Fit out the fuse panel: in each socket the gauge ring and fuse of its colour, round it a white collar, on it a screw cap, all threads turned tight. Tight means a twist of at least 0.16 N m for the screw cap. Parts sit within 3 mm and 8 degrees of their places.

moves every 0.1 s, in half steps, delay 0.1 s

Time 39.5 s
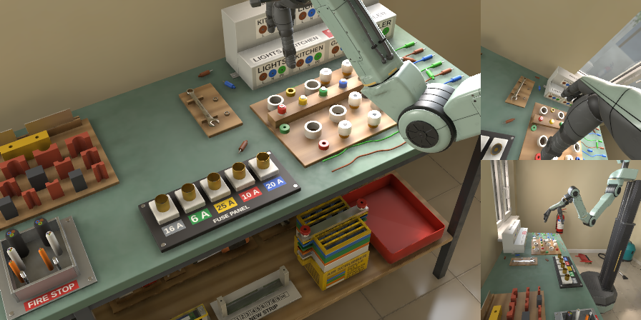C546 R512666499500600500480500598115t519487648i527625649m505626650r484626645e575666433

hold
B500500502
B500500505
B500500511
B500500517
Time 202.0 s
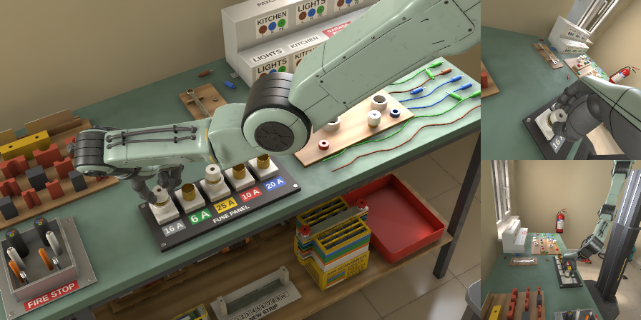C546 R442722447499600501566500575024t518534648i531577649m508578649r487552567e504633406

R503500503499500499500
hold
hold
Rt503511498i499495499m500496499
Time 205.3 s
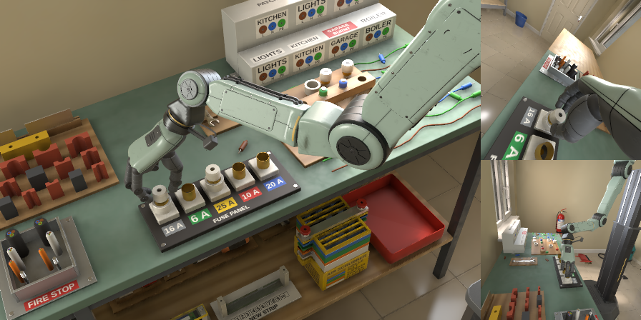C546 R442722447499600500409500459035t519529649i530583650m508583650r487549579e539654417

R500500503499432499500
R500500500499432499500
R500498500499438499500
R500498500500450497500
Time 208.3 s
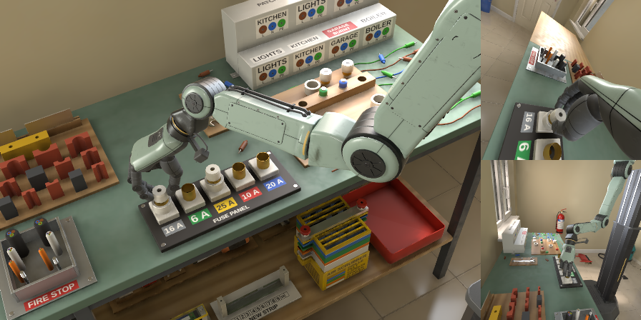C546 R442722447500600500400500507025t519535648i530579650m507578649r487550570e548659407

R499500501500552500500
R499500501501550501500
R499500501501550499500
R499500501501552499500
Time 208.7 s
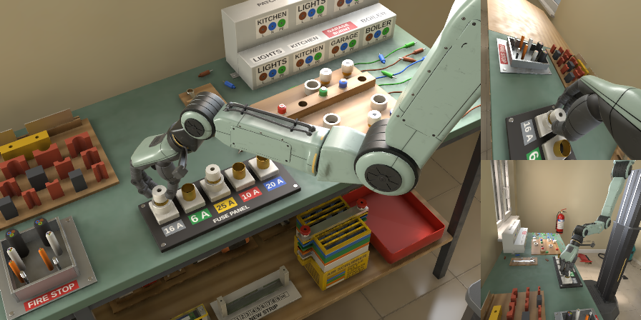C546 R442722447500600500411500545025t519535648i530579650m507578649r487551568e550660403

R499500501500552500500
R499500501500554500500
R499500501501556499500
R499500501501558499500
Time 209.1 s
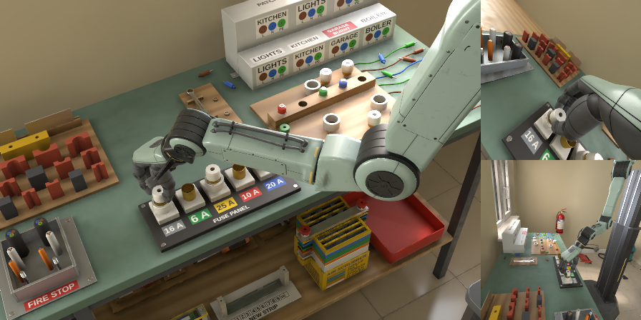C546 R442722447500600500436500577025t519534648i530579650m507578649r487551568e546659401

R499500501500562500500
R499500501499564499500
R500500503500568497500
R500500503500574497500
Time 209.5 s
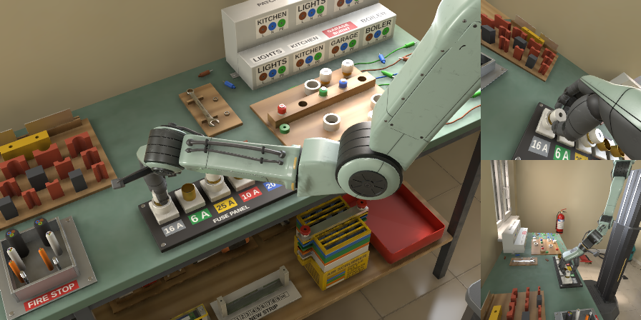C546 R442722447499600500478500598025t518534648i530578650m507578649r487551568e535655400

R500500503500576497500t505521494r500501499
R500500503500570497500
R500500503500560497500
R500500503499556499500
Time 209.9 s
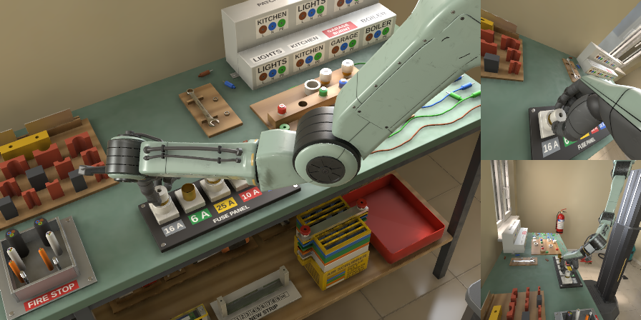C546 R442722447499600501531500595025t518534648i530578650m507578649r487552567e518645402

R500500503499552499500
R500500503497544497500
R500500503497534497500
R503498503499518499500
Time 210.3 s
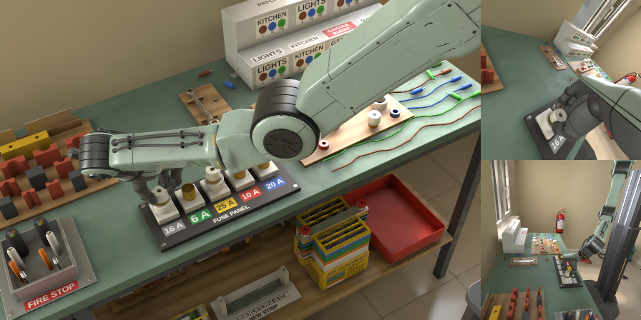C546 R441723447499600500562500578025t518534648i530578650m507578649r487552567e504634406

R503498503
hold
hold
Rt503512497i499494498m500495498
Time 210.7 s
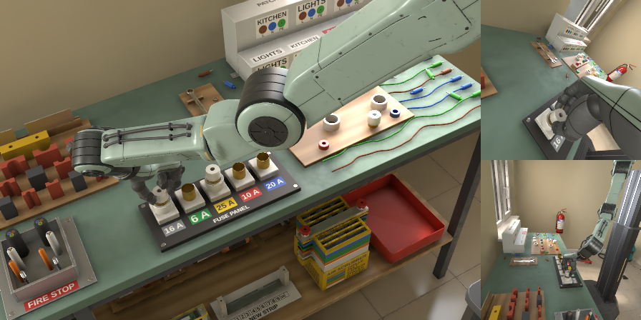C546 R442722447499600500566500575025t518534648i530578650m507578649r487552567e503633406

Rt500502500i500499500m500499500
Rt500499500i500501500m500501500
R501500501499498499500
R501500501499486499500t501500500i500501500m500501500
R501500501499470499500i500502500m500501500
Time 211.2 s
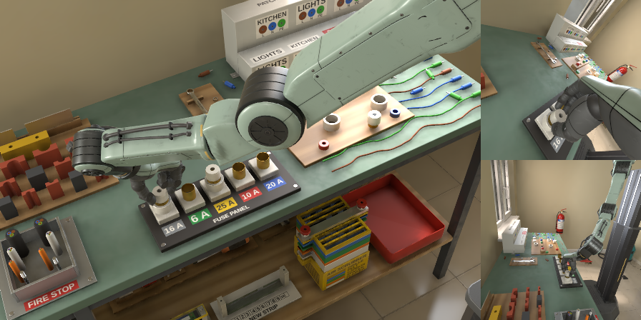C546 R441722447500600500563500578029t518531649i530580650m507580650r487552567e505635406

R503502500500458500500t500499500i500503500m500503500
R504502498500448500500t500499499i500502500
R504500498500444500500
R501500499500438500500
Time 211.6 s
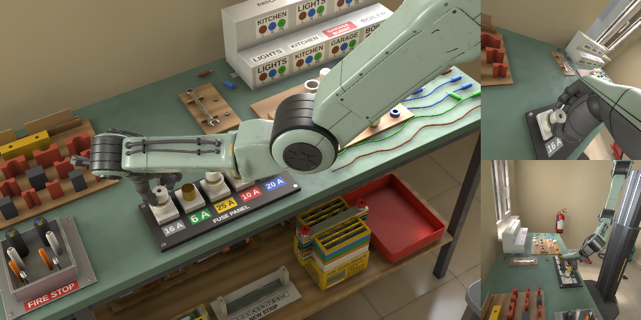C546 R442722447500600500530500595033t519530648i530582650m507582650r487552567e519647402

R501502499500428500500m500499500
R503502500500424500500r500500501
R503502500500426503500
R501502501500430503500m500501500r500498505
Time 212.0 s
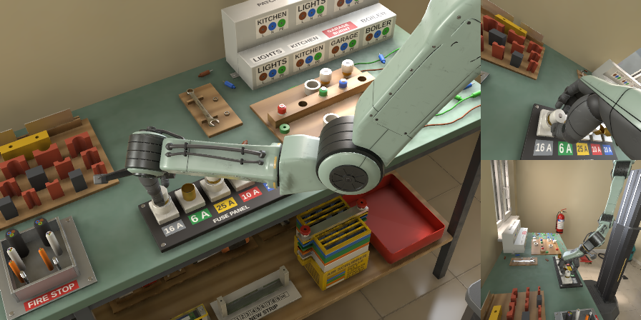C546 R442722447500600500475500597033t519530648i530582650m507582650r487552568e537656401

R501502501499436501500t500499501m501501500r500497507
R500502500499440501500i500501500m501501500r500498507
R500502500499442501500r500499505
R500502500499446501500t501500500r500499504
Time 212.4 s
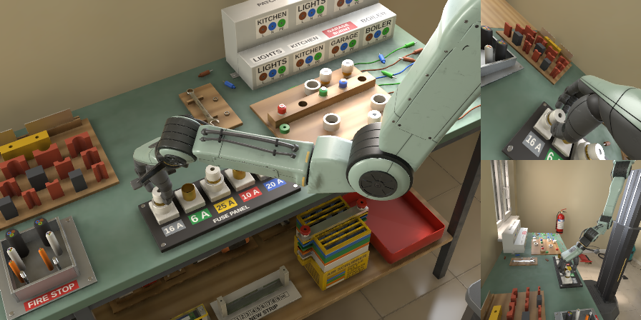C546 R442722447501600500433500575035t518529649i530583650m508583650r487549576e547659401

R500500500499448501500r500499503
R501500501499448501500r500500502
R501500501499450501500r500500502
R500502500500450500500
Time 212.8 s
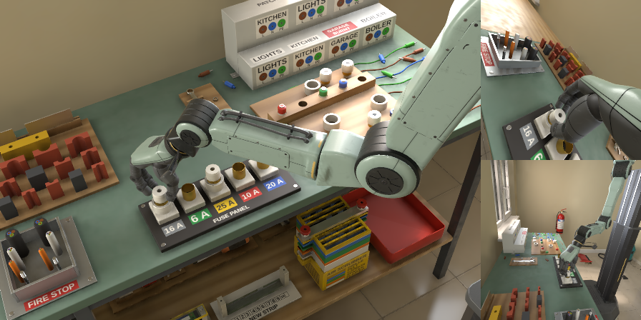C546 R442722447500600500410500543035t519529649i530583650m508583650r487548579e550660404

R500502500500450500500
R501500501499450501500m500501500
R501500501499446501500
R499500501500444500500
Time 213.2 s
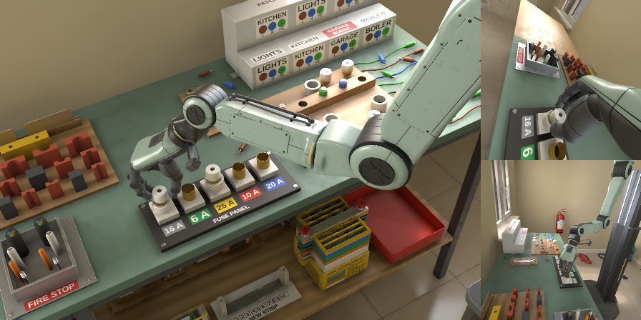C546 R442722447499600500400499505035t519529649i530583650m508583650r487548580e547658408

R499500501499442499500
R499500501499438499500
R500500500500436500500
R501500501500430500500
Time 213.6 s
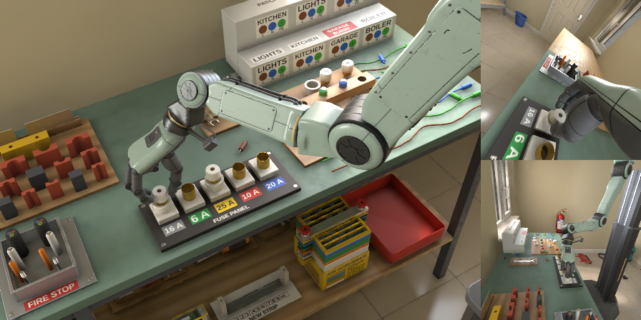C546 R442722447500600500409500459035t519529649i530583650m508584650r487548580e539654417

R501498501499426499500
R499498501499434499500
R499500501499448499500
R500500500499466499500
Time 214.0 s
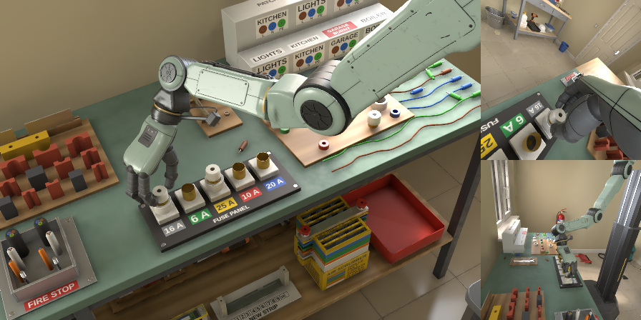C546 R442723448499600500439499421035t519529649i530583650m508584650r487548580e525643428

R501498499500486500500
hold
hold
hold
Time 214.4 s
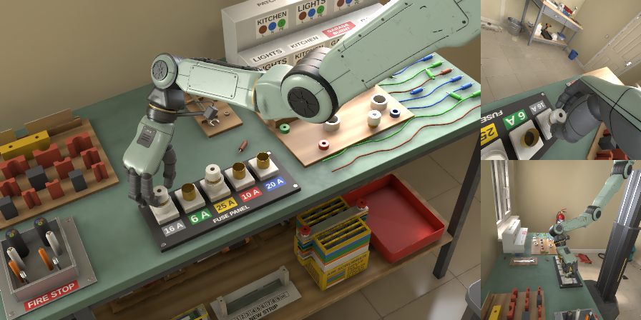C546 R442722447499600500444499417035t519529649i530583650m508584650r487548580e523641429

Rt500504500i500497500m500497500
Rt500505500i500496500m500495500
Rt500505500i500496500
R500498500501504499500t500499500i500496500m500495500
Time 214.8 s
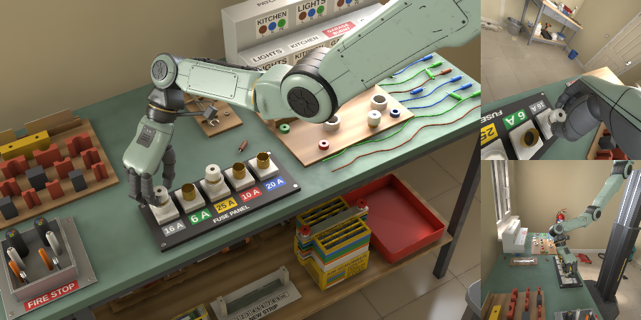C546 R442722447500600500444499417029t519532649i530580650m508580650r487548580e523641429

R500500500501516499500t500505498i500498499m500498499
R501500501500532500500t502517495i499493498m500493497r500500497
R503500500500552500500t503529491i498489496m499489495r500500496
R501500499500566500500t504530490i498487496m499487495
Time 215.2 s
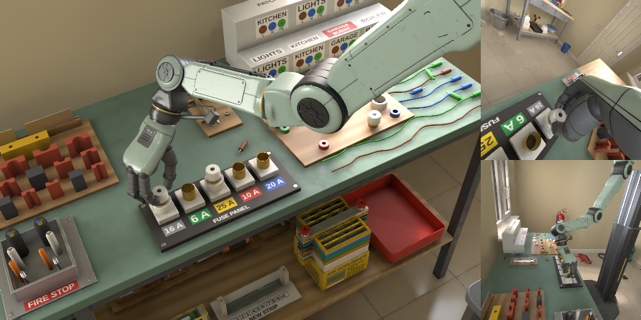C546 R442722448501600500426500433025t519534648i531579649m508578649r487548577e530648424

R501500499501570501500i498486496r500500496
R500500500501568501500
R499500499501566501500r500500497
R499500499500562500500r500501497
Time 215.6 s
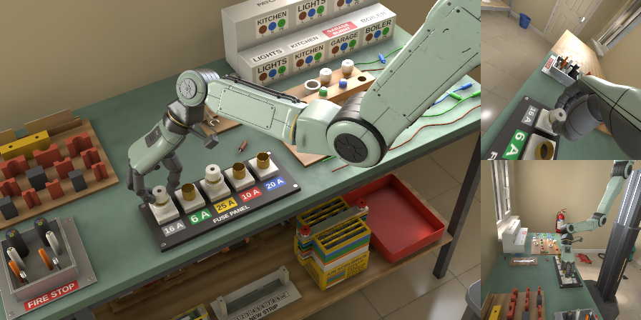C546 R442723447500600500402500479024t519535648i531579649m507578649r487548573e543656413

R499500501500558500500
R499500501501556501500r500501497
R499500501501554501500
R499500501500552500500r500501497
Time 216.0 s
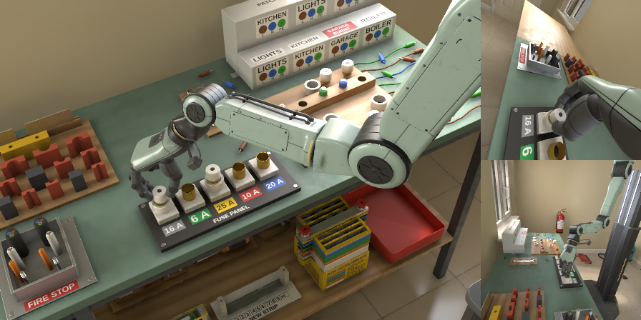C546 R442723447500600500403500522024t519535648i531579649m507578649r487549570e549659406

R499500501500552500500
R499500501501552499500
R499500501501550499500r500502499
R499500501501550499500
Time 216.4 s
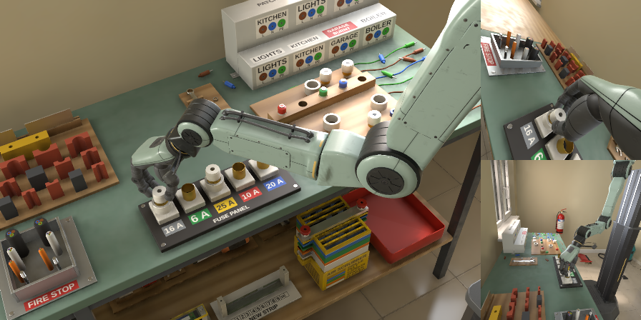C546 R442723447500600500418500558024t519535648i531578649m507578649r487551567e550660402

R499500501500552500500
R499500501500556500500
R499500501501558499500
R499500501501562499500
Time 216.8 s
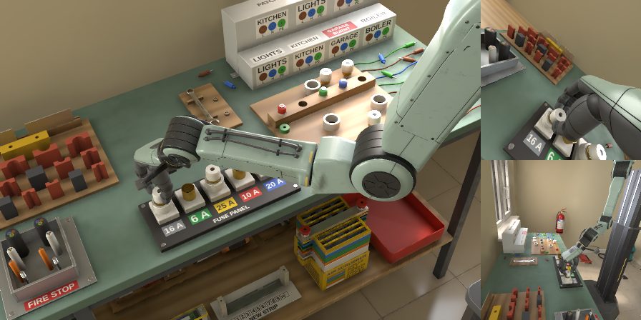C546 R442723447499600500449500586024t518535648i531578649m507578649r487552567e545659401

R500500503500566497500
R500500503500570497500
R500500503500574497500t509528491m500487495
R502500504500578497500
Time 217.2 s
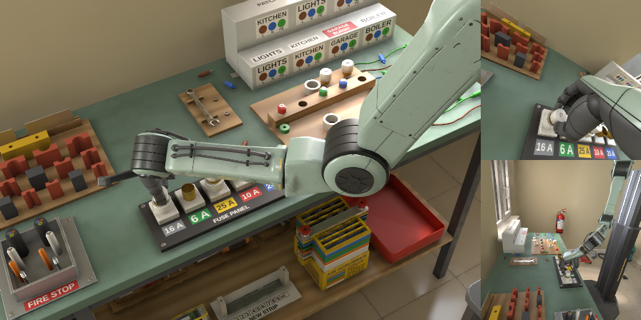C546 R441723447499600500498500600023t513535648i531577649m508579649r487552567e531653401

R503500503500574497500
R503500503500564497500t514529490
R504498501497560497500
R507498501497554497500t522529491i498492497m498484494
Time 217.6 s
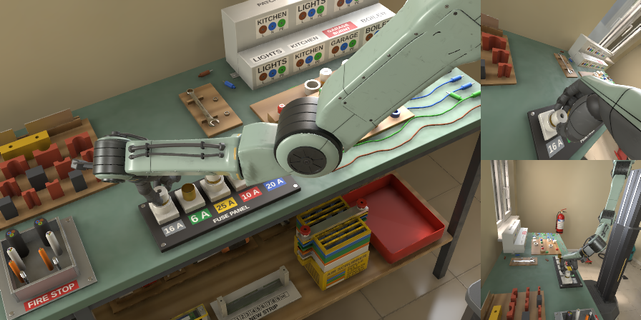C546 R441723447499600501546500589021t507536646i531573648m509580650r487552567e513642403

R508498500497546497500
R507498498499532499500t525529491i497491497
R501498501500516500500
Rt525528490i496488496m500488495
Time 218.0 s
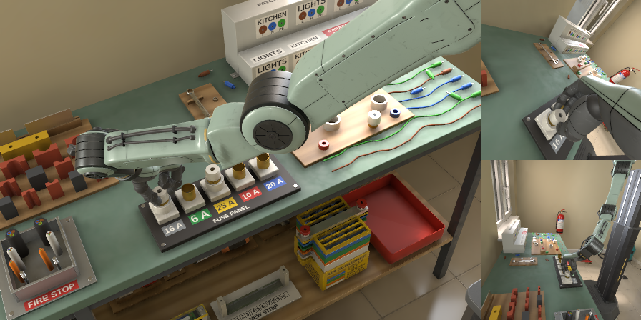C546 R442723447499600501564500577021t508537647i532576649m507577649r487552567e504634405

hold
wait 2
Rt513515497i498493498m500494497
Rt499500500i500499500m500499500
R500498503499506499500t500499500i500501500m500501500
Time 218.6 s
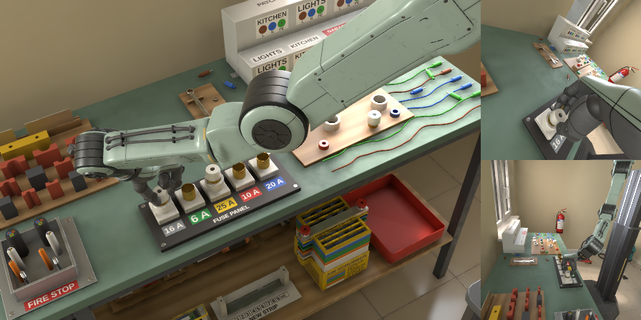C546 R442723447499600501564500577022t507536647i532577649m508578649r487552567e504634405

hold
R500492500t503500500i500501500m500501500
R501482501t503500500i500501500m500501500
R506464505500502500500t503496500i500505500m500505500r500500501
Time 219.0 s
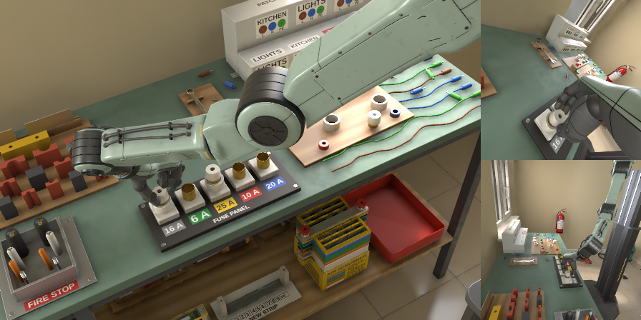C546 R442721447500600500566500575026t508534647i532578649m508579649r487552567e504634406

R516448512500506500500t507494501i499506500r500498505
R533440526500510500500t508495501i499504500m500503500r500498506
R549444541499514499500t507498501r500499506
R567464554499516499500t505500501i500500501r500499506
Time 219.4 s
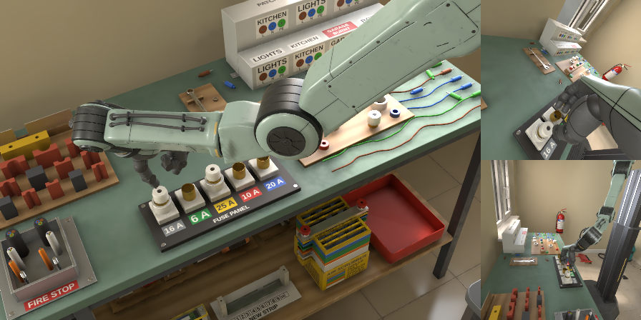C546 R448709453500600500571500571036t516528648i531583649m508583649r487550573e512641408

R580484567499516499500r500499506
R592496575499516499500r500499505
R593500579501516499500
R595502580501518499500
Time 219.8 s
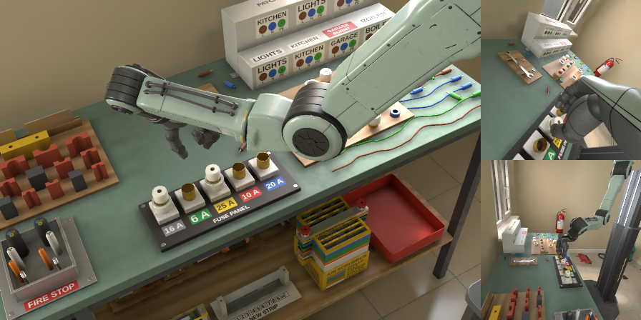C546 R467706469500600500579501561036t519529649i531583650m508583649r487549580e524648414

R593500579501518499500
R595500577501518499500
R595502577501520499500
R593500579501520499500
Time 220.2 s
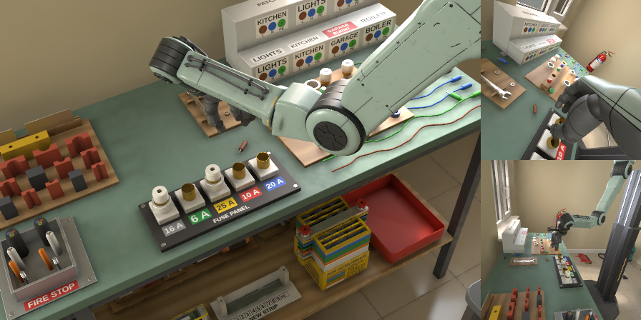C546 R487707487500600500587501549035t519529649i531583650m508583649r487549580e534651420

R590502579501520499500
R587510573501520499500
R580520567501520499500
R563536553501520499500
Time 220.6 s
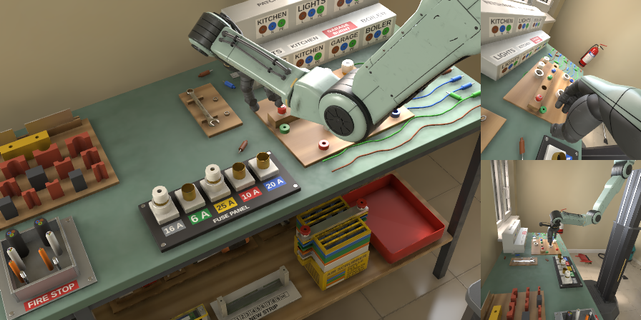C546 R506709504500600499594501535035t519529649i531583650m508583649r487549580e540650428

R545550540501520499500
R526554525501518499500
R512548511500516500500
R504530504501512501500
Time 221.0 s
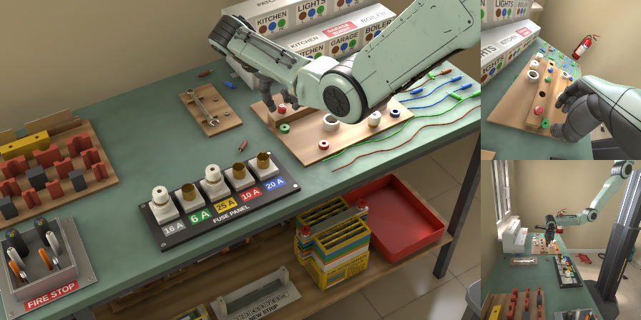C546 R513720510500600499598500522035t519529649i531583650m508583649r487549580e539647435

R501514501503510500500
R500506500
R499502499
hold
